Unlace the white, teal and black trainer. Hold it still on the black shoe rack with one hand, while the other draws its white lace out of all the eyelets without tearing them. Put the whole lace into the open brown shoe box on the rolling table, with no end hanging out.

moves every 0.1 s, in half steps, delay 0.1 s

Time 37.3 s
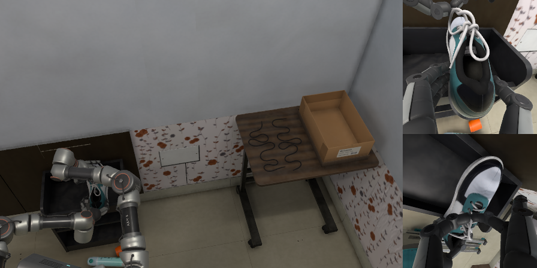C550 R356912525522595520569470566000t500492629i523589640m500509631r477589640e418850474 L366935502501543590600501498075t500548645i523458647m500456647r477453647e296866430

R489458487
R489460487i500501499r500501499e490474490
R487458486498498499500
R486450485497486501500i500499501r500499501
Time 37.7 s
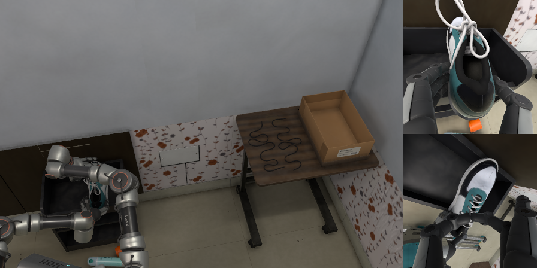C550 R354904523522595520569470566000t500492628i523589640m500509630r477589640e417847472 L366935502501543590600501498075t500548645i523458647m500456647r477453647e296866430

R484444484494474503500i500496502r500496502
R480438482493468505500
R479436481493466505500i500498501r500498501
R479436481493466505500i500497502r500497502
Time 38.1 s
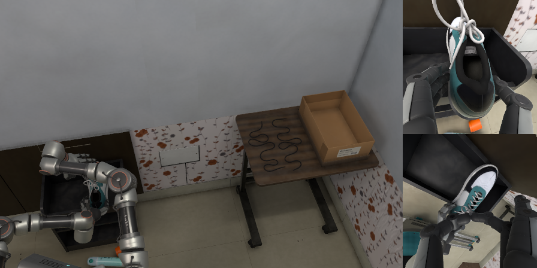C550 R350892519517597519557474578000t500492628i523586642m500509630r477586642e417841471 L366935502501543590600501498075t500548645i523458647m500456647r477453647e296866430

R479440481491466504500i500496502r500496502e493474487
R476448482491466504500i500497502r500497502e492478486
R473460483493468505500i500499500r500499500
R468484484495478504500i500499500r500499500
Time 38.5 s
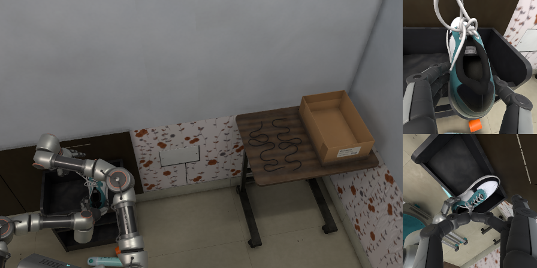C550 R344878514508598516533482593000t500492628i523583644m500509630r477583644e415836468 L366935502501543590600501498075t500548645i523458647m500456647r477453647e296866430

R460508485496490503500
R451536486497496501500i500498501r500498501
R446556486i500497501r500497501
R444564485
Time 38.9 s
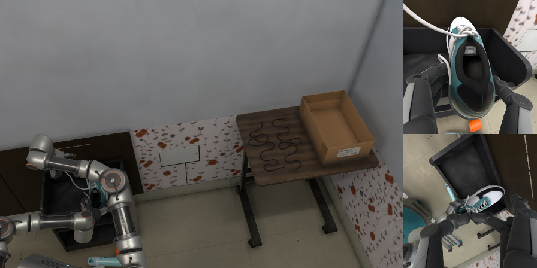C550 R336880511505599515525485595000t500492628i523581644m500509630r477581644e409838467 L366935502501543590600501498075t500548645i523458647m500456647r477453647e296866430

R448564487502500501500i500497501r500497501e460526498
R458550488
R471534491
R486518497
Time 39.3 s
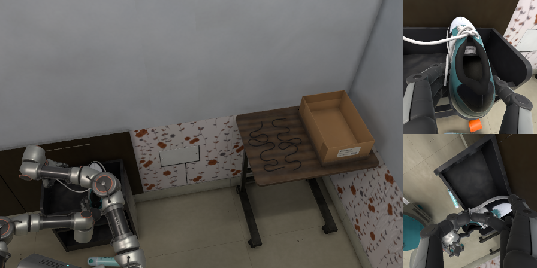C550 R325893508505599515525484595000t500492628i523578645m500509630r477578645e401844467 L366935502501543590600501498075t500548645i523458647m500456647r477453647e296866430

hold
R500500500
hold
hold
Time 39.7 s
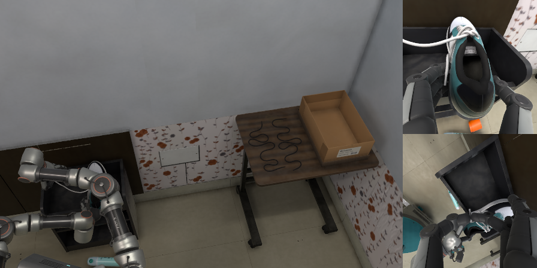C550 R323895507505599515525484595000t500492628i523578645m500509630r477578645e399845467 L366935502501543590600501498075t500548645i523458647m500456647r477453647e296866430

hold
Rt500509493i500505498m500484489r500505498
Rt500502497i500515492m500493495r500515492
Rt500495500i500518489m500501499r500518489
